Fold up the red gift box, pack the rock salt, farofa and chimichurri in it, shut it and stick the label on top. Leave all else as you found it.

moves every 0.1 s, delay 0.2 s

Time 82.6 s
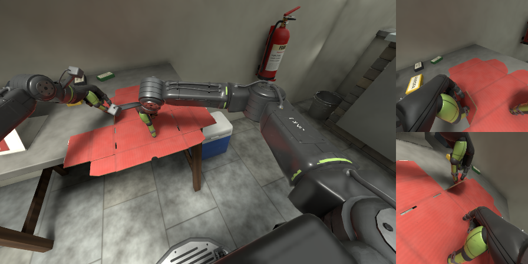C546 R450603358500600500443500582060t515496625i515598626m506543574r490540566l479539560e541559334 L412592373539591515524506403010t515471624i515435625m506456575r490460566l479461559e387560267

Rm500500497r500500497l501500497 L514520505496504510500
Rt500510501i501490501m500500497r500500497 L509519503498502506500
R502507499t500503500i501496500m500500497r500500497l500500498 L504513501
Rt500499500i501499500m500500497r500500497l500500498
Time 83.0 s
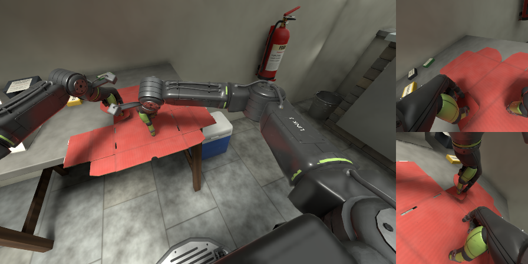C546 R450603357499600500442500582049t515503625i514592627m506543571r490540563l479539557e541559334 L419600376519598505516502401010t515471624i515435625m506456575r490460566l479461559e395558275

Rt500497500i501501500m500500497l500500498 L500502498i499498500
Rt500495500i501502500r500501499l500501499 L498495498e498494498
Ri501504499m500501500 L495480496
Rt499494499m500500501r499501501l500501501 L491465494
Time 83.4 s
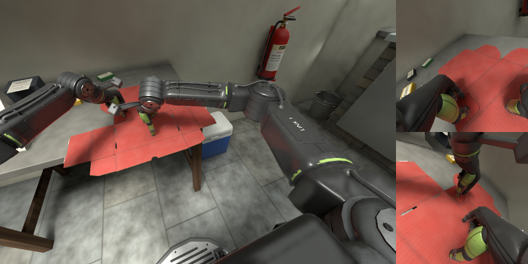C546 R450603358499600500442500582048t515504625i515591627m506544567r490540560l479539554e541559335 L420602377517598505515503401010t515471624i515436625m506456575r490460566l479461559e396559276

R502505499i500505499m500500503l500500502 L486459490
R502502499t500492499i500507499m500499505r500500503l501498503 L484460484500501500500t500501500i500499500
R502497499500499499500t500492499i500508499m500500506r500500504l500498503 L495470473502502502500
R501491501500496499500t500495499l500499504 L508484462505504504500t500503500i500498500e471493469
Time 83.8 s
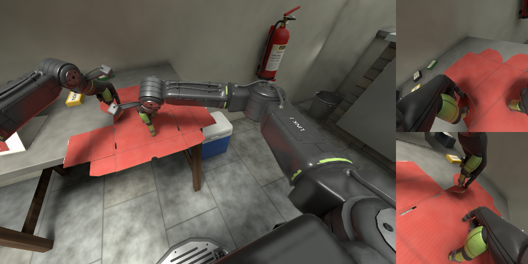C546 R450603357500600500442500582055t515499625i515594626m506544569r490541560l478540555e541559334 L415588373517598505515502401010t515471624i515435625m506456575r490460566l479461559e392551272

R502490504501487500500r500500502l500500502 L521495452508506505500e469497463
R504494507502478500500t500501500i500499500m500500501r500499502l501501502 L529502446509507506500t501504500i500496500
R506498510502473499500i500498500r500500502 L535508444509508507500i500497500
R506499512502470500500t500502500i500497500r500500501 L538509445510508506500t500504500i500496500
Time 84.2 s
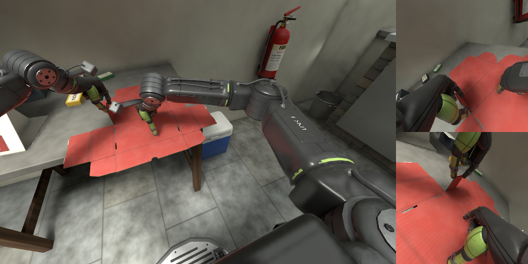C546 R451601359501600500432500573065t515493624i515601625m506544574r490541564l478539559e545559334 L420583356511599513508512401014t515473624i515433625m506456575r490460566l479461559e379549256

R506500512502468500500t500506501i500496501l500500499 L542511449509507506500
R505499511503468500500t500503500i500498500l500499500e501504500 L547512456508507505500t500504500i500496500e498508496
R506499511503468500500t500504501i500495501m500500499l500500499 L553514466507506504500t500504500e506508514
R506500512503468500500t500500499i500499500m500501500l500500501 L557516475506505503500t500504500i500496500
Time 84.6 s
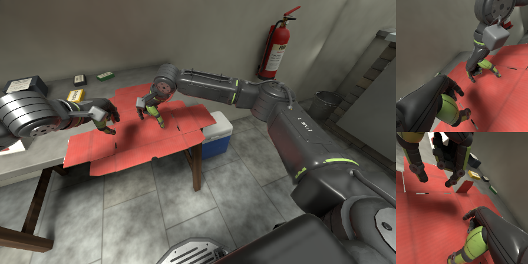C546 R453600364501600503407500536058t515497625i515597626m506543574r490540566l479539559e548560334 L436587334503596527496527404020t515478624i515429625m506456575r490460566l479461559e374553249

R505502511503470499500t500504501i500497501m500500499l500500499 L561518482505505503500t500504500i500496500
R504503509502472499500t500499499i500501499m500500501l501500500 L563518486504504502500t500504500
R502508507502475500500t500499500l501500500 L550513490504503501500e532513538
R501513506502481500500i500502499 L531507493t500501500i500499500
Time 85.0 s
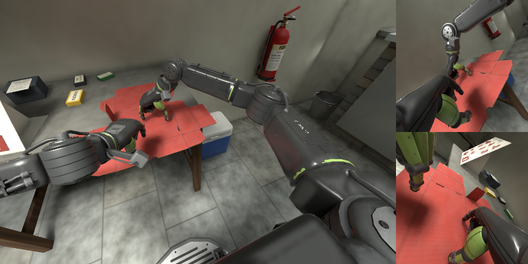C546 R454601368499600507400499496055t515499625i515595626m506544574r490540566l479539560e544563334 L457593325501594534488534407026t515482624i515424625m506457575r490460566l479461559e381558259

R500509503501489500500 L513503496501501500500
R501509502t496501500 L504502499
Rt494501500
Rt494502500
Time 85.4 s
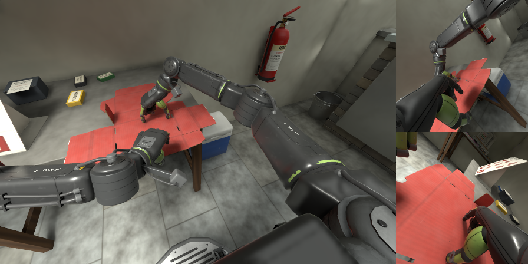C546 R454603371497600508405500468058t519496624i515596625m506544575r490540566l479539560e535564334 L472597323501592538485538409030t515484624i515423625m506457575r490460566l479461559e391563272

Rt493502500
Rt493503500i499500500
R502509502501500500500
L499500501
Rt495504500
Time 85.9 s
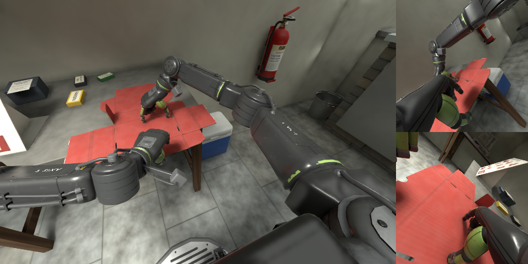C546 R454603371497600508405500468059t515496624i515596625m506544575r490540566l479539560e535564334 L472598323501593538485538409030t515484624i515422625m506457575r490460566l479461559e391563271

Rt496504500 L499500501
Rt497504500
Rt498504501
Rt500504501 L500505502503500500500
Ri499499501 L500518504509499499500
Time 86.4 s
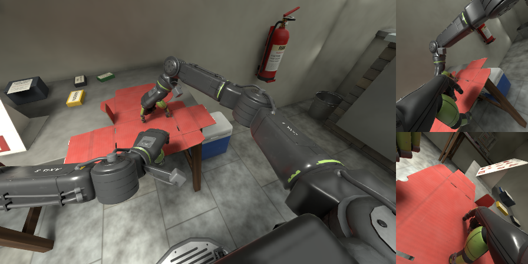C546 R454603371497600508405500468058t512497624i515596625m506544575r490540566l479539560e535564334 L471598323501593538485538409030t515484624i515422625m506457575r490460566l479461559e390563271

Rt501503501 L501527506514499498500
Rt502503501 L499523508514499498500
Ri499501500 L496515511511500498500e498517492
Rt503508501i500494501m500500499l500500499 L493507515508500499500e496506494
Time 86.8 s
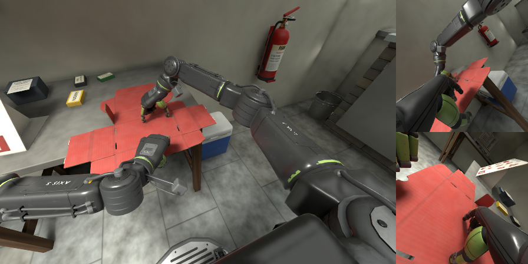C546 R454603371497600508405500467057t512498624i515596626m506544575r490540566l479539560e535564334 L472605325502586551487551415030t515484624i515422625m506457575r490460566l479461559e391574268

Rt503517501i501485501m500500497r500500497l500500498 L493498516506500499500
Rt503527500i501475501l500500497 L495482511
Ri501475501m500500497r500500497 L497471508500500502500
Rt502520500i501482500m500500497r500500497l501500497 L498467509498501505500e500469509
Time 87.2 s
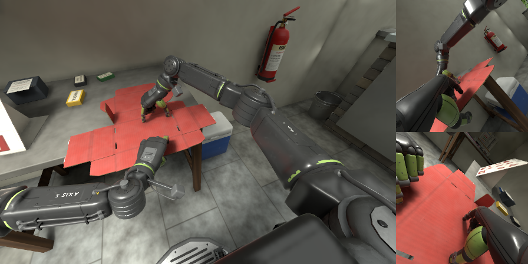C546 R454603372497600508405500467057t513498625i515596626m506544573r490540565l479539559e535564334 L469607331504580560488560421030t515484624i515422625m506457575r490460566l479461559e389575267

Rt502505500i501494499m500500497r500500497 L497468514498502507500t499496500i500502500m500500499e501464509
Rt503498500i501502499m500500497r500500497l501501498 L495471520498503509500t499487499i500509499m500500498r500500499l500500499
Rt502493501i500507500m500500497r500500497l500500498 L492477526497503510500t499477497i501517497m500500497r500500497l500500497
Rt502491500i500509500m500500497r500501498l500501498 L489486530497503510500t501466493i503525493m500500497l501500497
